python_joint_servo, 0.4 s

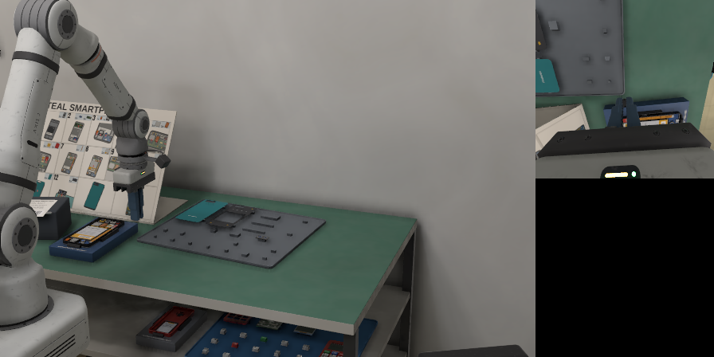R joints -1 23 117 0 40 -89, 516 9 874, 0 0 -100, -100 -2 0, 6. Torso joints 432. Base. Camera -952 -995 1539, 87 39 -31, 41 -91 -1
arm.servo_j([-0.021, 0.399, 2.045, -0.005, 0.700, -1.562])
arm.gripper.move(0.006)
torso.move(0.432)
base.move(0.000, 0.000, 0.000)

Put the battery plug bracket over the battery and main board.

arm.servo_j([-0.185, 0.405, 2.073, 0.000, 0.663, -1.417])
arm.gripper.move(0.004)
